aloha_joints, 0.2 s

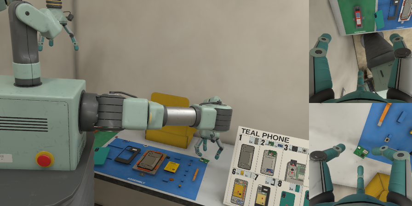R joints 65 78 -75 70 -121 96 86, 403 -641 47, -2 0 -100, 56 83 -2, 67, tips 0 -50 147, 32 18 139, -33 19 140. L joints 135 11 -99 65 -101 137 -84, 466 46 494, 0 0 -100, 0 -100 0, 142, tips 0 82 147, 71 -41 147, -71 -41 147. Torso joints 355. Base. Camera -669 -278 666, 94 -9 -33, -7 -100 7
[2.351, 0.187, -1.730, 1.141, -1.770, 2.397, -1.474, 1.00, 0.000, 0.082, 0.147, 0.071, -0.041, 0.147, -0.071, -0.041, 0.147, 1.137, 1.358, -1.314, 1.216, -2.114, 1.681, 1.510, 0.47, 0.000, -0.050, 0.147, 0.032, 0.018, 0.139, -0.033, 0.019, 0.140, 0.355, 0.000, 0.000, 0.000]

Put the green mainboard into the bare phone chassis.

[2.351, 0.187, -1.730, 1.142, -1.770, 2.397, -1.473, 1.00, 0.000, 0.082, 0.147, 0.071, -0.041, 0.147, -0.071, -0.041, 0.147, 1.107, 1.329, -1.298, 1.188, -2.096, 1.629, 1.600, 0.40, 0.000, -0.038, 0.140, 0.029, 0.016, 0.134, -0.029, 0.017, 0.134, 0.355, 0.000, 0.000, 0.000]
